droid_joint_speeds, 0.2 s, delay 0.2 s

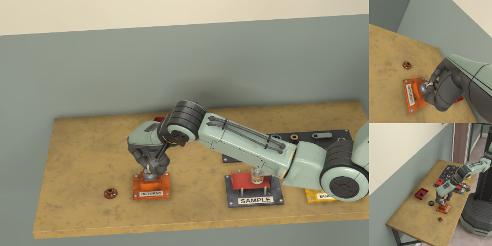R joints 28 24 83 -22 -71 24, 635 -364 58, -4 -11 -99, 59 -80 7, 0, tips 22 43 129, 25 67 130, 8 53 80, -13 50 72. Torso joints 681. Camera 703 738 1094, -11 -77 -63, -98 18 -4

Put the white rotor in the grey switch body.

[0.01, 0.00, 0.01, 0.01, 0.00, -0.01, 1.00, 0.000, 0.000, 0.000, 0.000, 0.000, 0.000, 0.000, 0.000, 0.000, 0.000, 0.000, 0.000, 0.000]
